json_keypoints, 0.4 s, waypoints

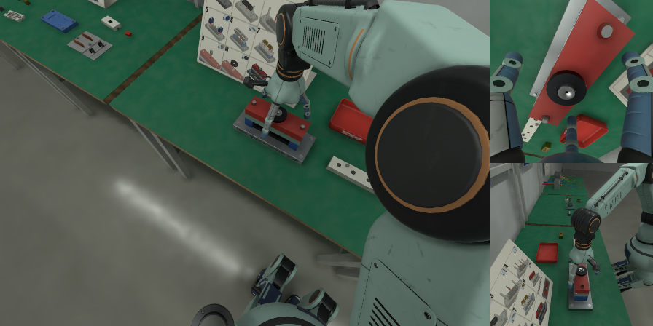R 369 432 901, -1 1 -100, 99 17 -1, 142, tips 0 -80 148, 70 41 147, -70 42 147. Base. Camera 22 250 1406, 30 27 -91, 67 -74 0
{"arm": {"points": [370.2, 431.7, 1020.8, 288.7, 418.6, 901.8, 448.3, 446.4, 899.8], "thumb": [0.0, -79.6, 147.6], "index": [70.2, 41.0, 147.1], "middle": [-70.3, 41.5, 146.8]}, "base": [0.0, 0.0, 0.000]}

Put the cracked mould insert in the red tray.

{"arm": {"points": [370.8, 429.6, 1038.7, 298.0, 417.9, 919.7, 440.2, 442.7, 917.8], "thumb": [0.0, -70.7, 147.0], "index": [60.4, 35.0, 147.0], "middle": [-59.3, 34.5, 146.3]}, "base": [0.1, 0.0, 0.000]}
